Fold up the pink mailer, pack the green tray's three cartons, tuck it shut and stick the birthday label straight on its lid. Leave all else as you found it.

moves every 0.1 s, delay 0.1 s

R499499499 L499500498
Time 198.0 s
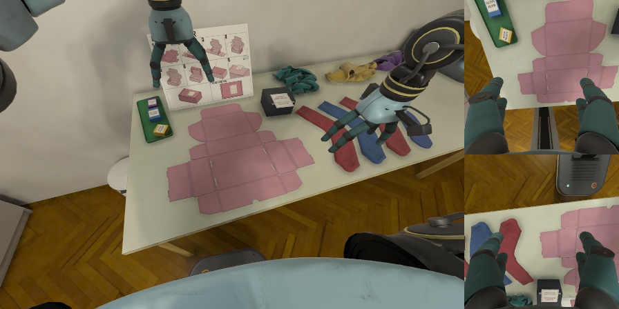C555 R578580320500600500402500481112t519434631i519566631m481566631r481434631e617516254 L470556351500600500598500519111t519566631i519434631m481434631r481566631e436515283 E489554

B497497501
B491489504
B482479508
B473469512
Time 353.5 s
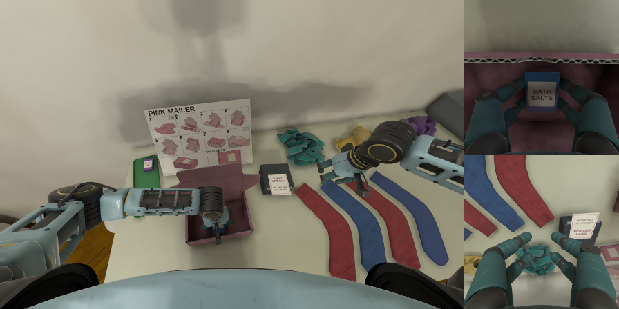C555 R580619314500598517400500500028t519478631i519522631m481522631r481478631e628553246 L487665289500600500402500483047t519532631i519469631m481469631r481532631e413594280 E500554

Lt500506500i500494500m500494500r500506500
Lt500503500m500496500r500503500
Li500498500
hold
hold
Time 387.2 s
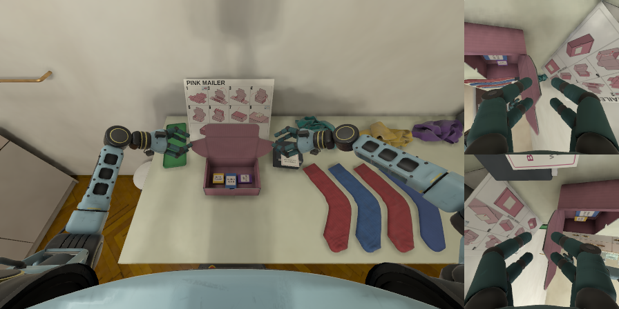C555 R546625354424554536470520407028t519478631i519522631m481522631r481478631e617574266 L455625353575554538467481592027t519522631i519478631m481478631r481522631e412608256 E500554

hold
R494503498t500504500i500495500m500495500r500505500 L505503499t500494500i500505500m500505500r500495500
R485509497501501500500 L514509498502501500500
R477515497t500504500i500495500m500495500 L522515498i500505500
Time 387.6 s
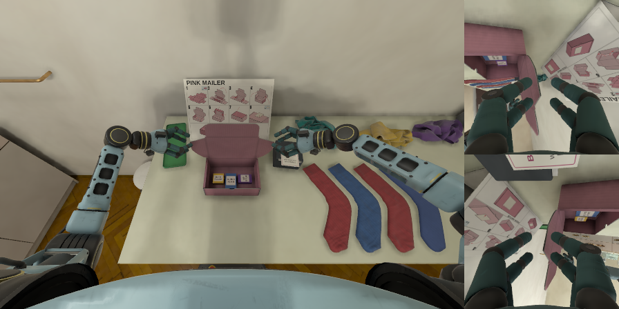C555 R545626354424554536470520407024t519479631i519520631m481520631r481479631e617575266 L456625353575554538467481592023t519519631i519480631m481480631r481520631e413609256 E500554

R474517498i500496499m500497499r500503499 L525518499t500497499i500505499m500504499r500495499
R479514499t500509497i500485495m500485495r500514495 L521514499t500492497i500512496m500512496r500488496
R487508499t500503499i500494498m500494498r500505498 L513508499t500500499i500501500m500501500r500499500
Rt500509497i500485495m500485495r500514495 L505503499t500502501
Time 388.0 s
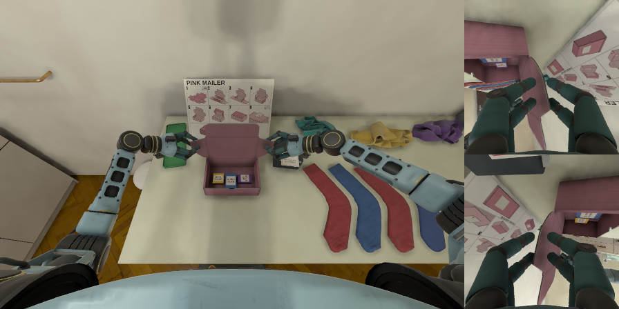C555 R538631353424554537469520407014t519484630i519514630m481515630r481485630e614578268 L463631353575553538468480592012t519514630i519486630m481485630r481514630e416610256 E500554

R498500498t500497502i500507503m500506503r500495503
Rt500501502i500506503m500501503r500494503 Lt500497501i500502501m500502501r500498501
Rt500499501i500500501m500500501r500500501 L500499499500501500500
Rt500511495i500482492m500483492r500517492 Lt500495500i500504500
